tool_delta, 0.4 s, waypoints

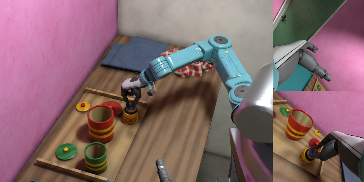R -10 992 1073, -2 100 1, -92 -2 38, 4, tips 15 33 124, 16 60 126, 6 44 64. L 7 625 454, -47 5 88, 88 -3 47, 96, tips 15 12 123, 21 -106 124, 4 -106 125. Base. Camera 1906, 1 66 75, 100 -1 0

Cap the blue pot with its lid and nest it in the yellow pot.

R499500536500500500496t501507498i501493498m500500500 B500500500
